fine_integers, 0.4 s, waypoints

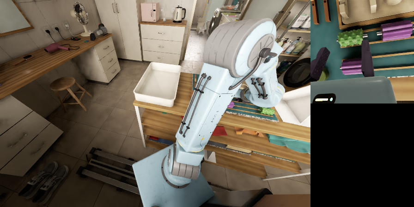R 205 -454 85, 58 -47 -67, -62 -78 0, 66. Base. Camera 11 152 493, 60 -28 -75, -43 -91 0
20543,-45434,8542,24952,-8716,11107,6604,0,0,0

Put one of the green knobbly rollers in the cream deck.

23073,-47130,5189,24967,-8853,10945,6604,-4,1,3
